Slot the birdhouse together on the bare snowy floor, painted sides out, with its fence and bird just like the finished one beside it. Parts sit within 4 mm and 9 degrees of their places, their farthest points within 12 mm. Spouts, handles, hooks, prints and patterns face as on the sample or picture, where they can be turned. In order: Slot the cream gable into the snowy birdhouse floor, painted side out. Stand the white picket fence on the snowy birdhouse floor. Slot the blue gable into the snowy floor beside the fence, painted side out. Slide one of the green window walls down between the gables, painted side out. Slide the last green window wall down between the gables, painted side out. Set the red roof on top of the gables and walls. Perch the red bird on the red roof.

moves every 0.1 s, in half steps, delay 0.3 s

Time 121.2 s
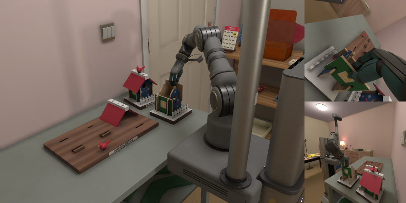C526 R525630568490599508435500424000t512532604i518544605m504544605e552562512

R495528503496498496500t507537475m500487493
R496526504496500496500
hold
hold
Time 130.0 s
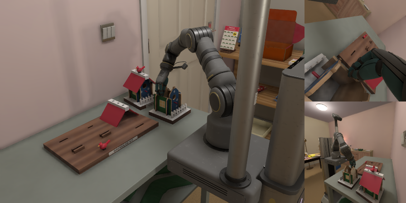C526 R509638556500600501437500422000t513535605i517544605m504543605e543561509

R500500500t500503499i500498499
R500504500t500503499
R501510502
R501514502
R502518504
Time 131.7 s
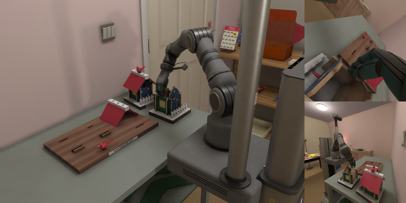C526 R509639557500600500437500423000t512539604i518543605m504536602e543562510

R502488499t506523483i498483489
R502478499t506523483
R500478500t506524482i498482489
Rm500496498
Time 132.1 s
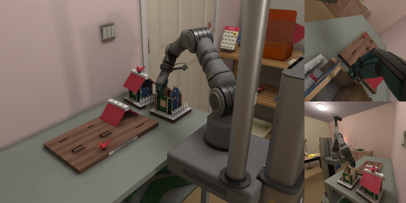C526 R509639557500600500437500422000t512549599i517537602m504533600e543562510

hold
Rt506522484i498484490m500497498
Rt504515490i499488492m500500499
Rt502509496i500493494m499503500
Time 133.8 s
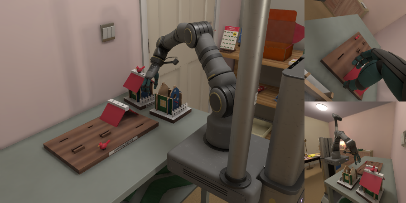C526 R496629551496600504435500424044t510511605i519567604m502568604e540555503

R378522482508504512500
R398522483505502511500
R430526490
R459530493503500505500
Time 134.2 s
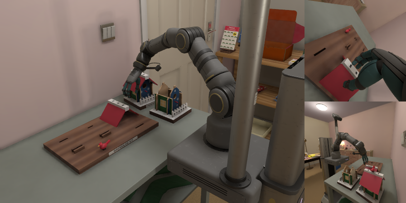C526 R474632548489599508434499425043t511511605i519567605m503567605e533560504

R481524498
hold
hold
hold
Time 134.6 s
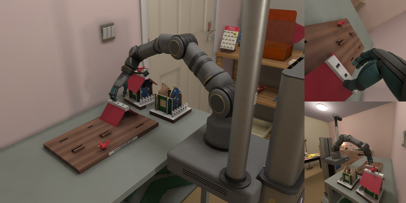C526 R458635546484598511434498425042t513512604i518567605m503567605e528566505

hold
hold
hold
hold
R503500501
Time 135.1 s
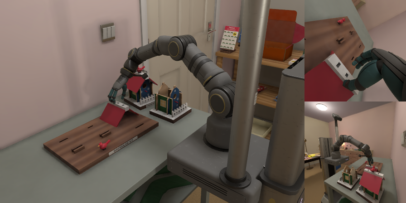C526 R457638546483598512433498425042t513512604i518567605m503567605e527567505

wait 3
R501512502
R501526502
R499534503
R500534500
R500524500
hold
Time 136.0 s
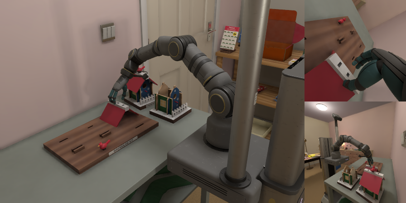C526 R457639546483598512433498425042t513512604i518567605m503567605e527568505

hold
hold
hold
Rt500505500i500494500m500495500
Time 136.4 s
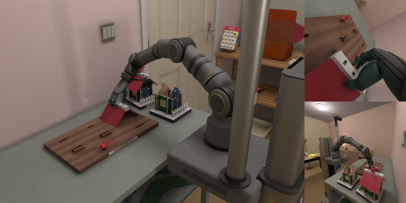C526 R457644546483598512433498425042t513512604i518567605m503567605e527570506

Rt500508501i501496501m499496502
Rt500508501i501496501m499496501
Rt501508500i500496500m500496501
Rt501510500i500496501m500495501
Ri500496501m500495501
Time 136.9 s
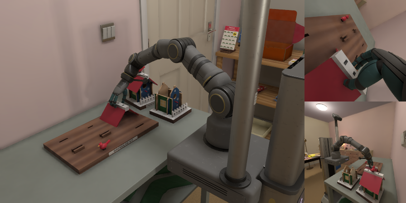C526 R457644546483598512433498425035t513516604i518563606m503564605e527570506

Rt501510499i500495500m500494500
Rt501513497i499492499m501493499
Ri499492498m501493498
hold
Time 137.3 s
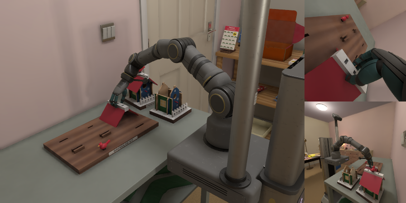C526 R457644546483598512433498425023t514524605i518560607m503560607e527570506

Rt500512497
Rt499512497
hold
hold
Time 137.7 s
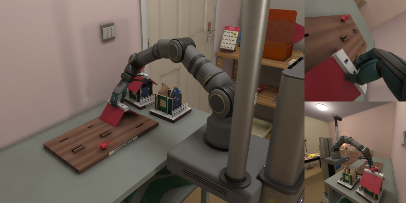C526 R457644546483598512433498425019t514526605i518558607m503558607e527570506

R500488500
R503476501
R508456503
R518440505e509468487
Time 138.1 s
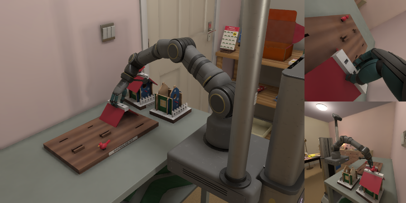C526 R457644546483598512433498425020t513526606i518558607m503558607e527570506

R533424508
R549414514
R569402522
R581394529498500501500
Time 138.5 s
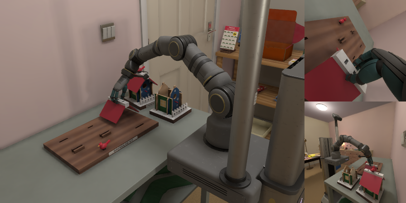C526 R458638546483598512433498425020t513526606i518558607m503558607e527567505

R588388535
R591386540
R595386544497498499500
R599392547
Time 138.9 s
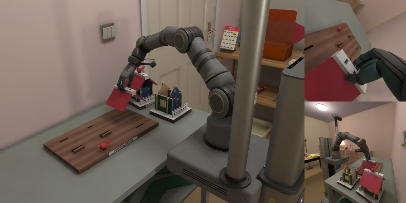C526 R468623549483598512433497426020t513526606i518558607m503558607e532559503

R612414547496498500500
R624442548
R633484544496498502500
R635520538496498502500
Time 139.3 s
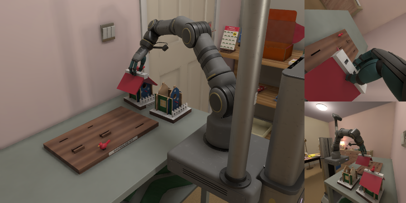C526 R482607556483598511434496425020t513526606i518558607m503558607e539555503

R625550528
R613568520
R588574512
R566574508
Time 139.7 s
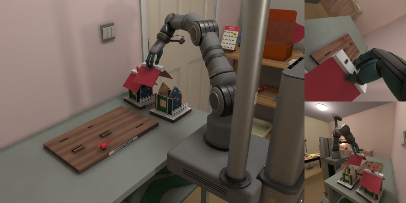C526 R502604562482598509434494425020t513526606i518558607m503558607e547554505

R540564505
R521552503
R510532502
hold
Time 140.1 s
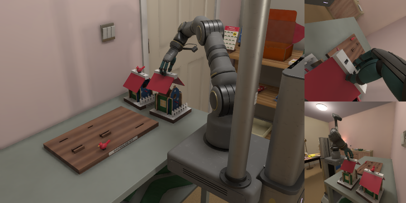C526 R516615564481598508435494424020t513526606i518558607m503558607e552554506

R500506500
hold
hold
hold
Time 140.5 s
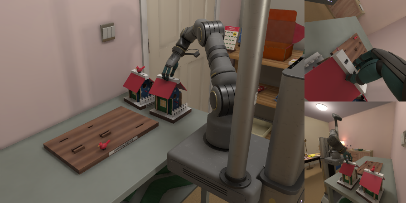C526 R518620564481598508435494424020t513526606i518558607m503558607e553556508

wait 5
R502502499
R504504498504500498500
R505508497508500498500
R505510497510500497500
R504510498
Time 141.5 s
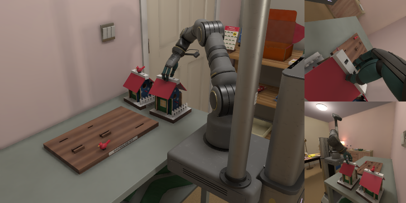C526 R517620564482598508435494424020t513526606i518558607m503558607e553556508

R504510498506500499500
R502512499
R500512500e492500497
R500512500
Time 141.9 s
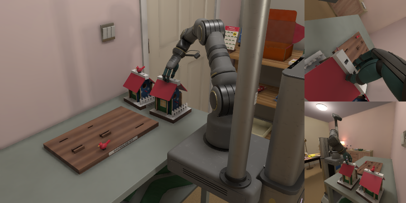C526 R518622564483598512435498424020t513526606i518558607m503558607e553554506

R498512501
R496514502
R495514503
R495514503
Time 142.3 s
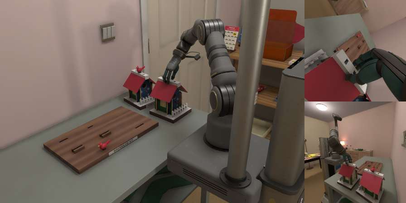C526 R518624564483598514435499424020t513526606i518558607m503558607e552554506

R495514503
R496512502
hold
hold
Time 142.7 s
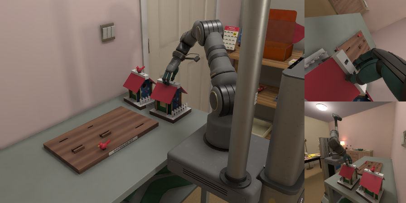C526 R518626564483598513435499424020t513526606i518557606m503558607e552555507

hold
R499508503i499490497m500493497
R499512503t503528489i499480493m500487495
R499514503t505540477i499471487m501483492
R497514504t506544474i499470486m501482492
Rt506543474
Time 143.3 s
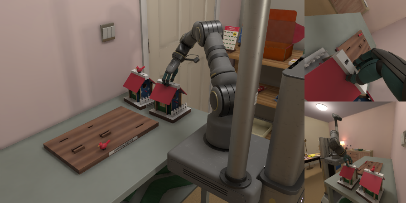C526 R518627564483598514435499424019t513525606i518557606m503557607e551555507

R496512504i499469485
Rt507542474
hold
hold
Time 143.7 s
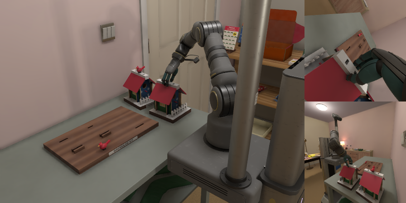C526 R517627564482597514435499424018t512527605i517557606m503557606e551556507

R499514503
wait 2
R499506503t502524491i499483495m500491497
R499500503t500500501i500499500m500499500
Rt500499500i500501500m500501500
Rt500499500i500502500m500502500
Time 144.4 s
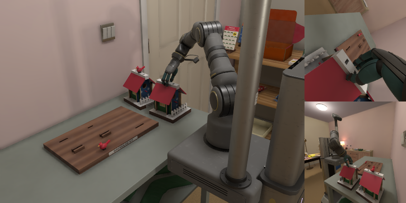C526 R517627565482597513435498424018t513527605i518557606m504557606e551556508

Rt500499499i500502500m500502500
Rt500498499i500503499m500502499
Rt500490499i500507499m500507499
Rt500489499i500509499m500509499
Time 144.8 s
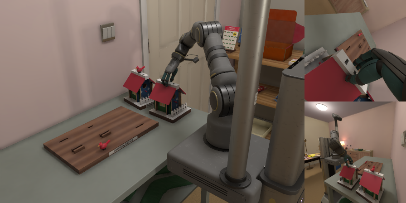C526 R517627565483598513435499424023t513524606i518559606m503559607e551556507

Rt500492500i500505500m500505500
Rt500497500i499500500m500500499
R500496500i500498500m500498500
R500488500
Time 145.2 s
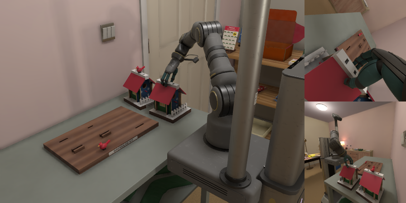C526 R517627565483598514435499424036t513517605i518565605m503565606e551556507

R499476498m500499500
R491462491499506498500
R480452481499512498500
R463450465498522496500
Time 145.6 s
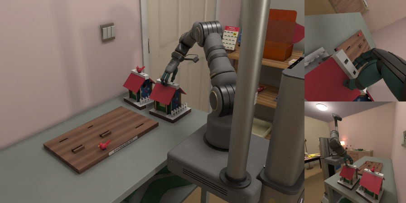C526 R517626565483598514435499424039t513514605i518565605m503565605e551556507

R447456450496530497500
R433466437496538497500
R422476427494544496500
R413488418494548496500
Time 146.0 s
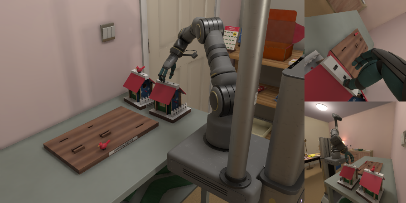C526 R514620562485598514430499429039t513514605i518565605m503565605e551552504

R407498412492550497500
R406508408492552497500
R406516408493552499500
R407522406493552499500
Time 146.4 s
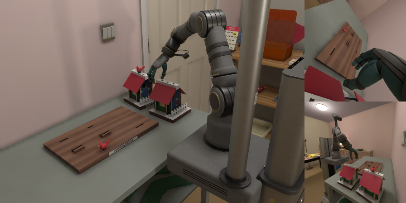C526 R502616551490598514415499447039t513514605i518565605m503565605e550544493

R407528406493552499500
R410534404493552499500
R412538403493552499500
R416540401493552499500
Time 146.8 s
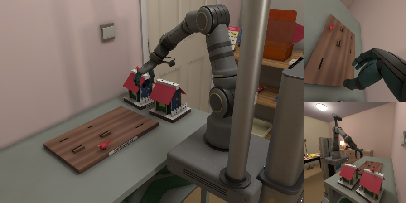C526 R488619537495599513404499472039t513514605i518565605m503565605e549538482

R417540400492552502500
R419542399492552502500
R424544399493552504500
R430542403495550503500
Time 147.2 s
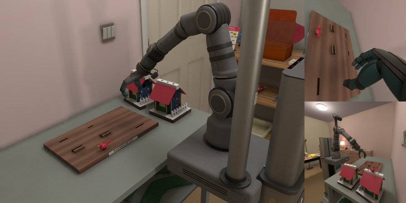C526 R474624523499600510400499499039t513514605i518565605m503565605e547536475

R438538410495546503500
R444534414496544504500
R448532417494542505500
R450530416496540504500
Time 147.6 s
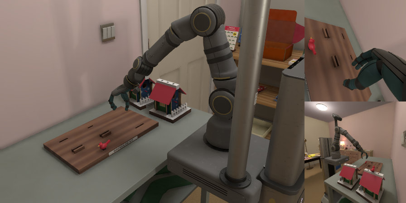C526 R464631510501600507403499522039t513514605i518565605m503565605e543536471

R452530417496540504500e443536376
R456530415498542505500e449548365
R461528421498540505500e460554368
R467528429498536505500
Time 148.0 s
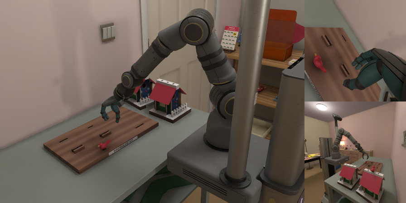C526 R455637495501600503411499546039t513514605i518565605m503565605e533539459

R476530447498526505500
R486532467
R495526485499508503500
hold
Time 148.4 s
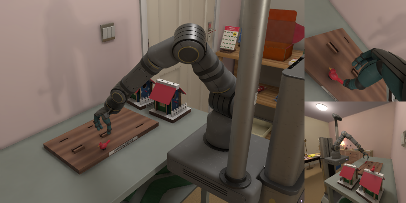C526 R449641485499600502421498561039t513514605i518565605m503565605e525546440

hold
hold
hold
hold
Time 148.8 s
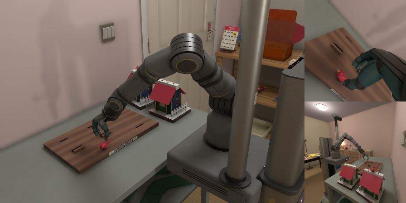C526 R447646480498600502426497567039t513514605i518565605m503565605e523551433

hold
hold
R500500504
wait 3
R501498502
hold
